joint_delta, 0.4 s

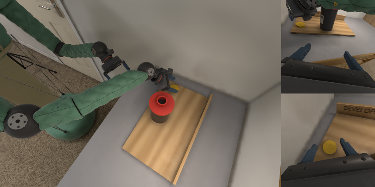R joints 63 4 -79 56 -153 45 51, 1048 170 69, 71 22 -67, 30 -95 0, 76. L joints 3 11 -9 115 -145 54 -22, 753 132 96, 75 -50 -43, -56 -83 0, 110. Torso joints 791. Camera 1010 -261 719, -18 45 -88, 96 26 -6

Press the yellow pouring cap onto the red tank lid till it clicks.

R494498498492493486499500
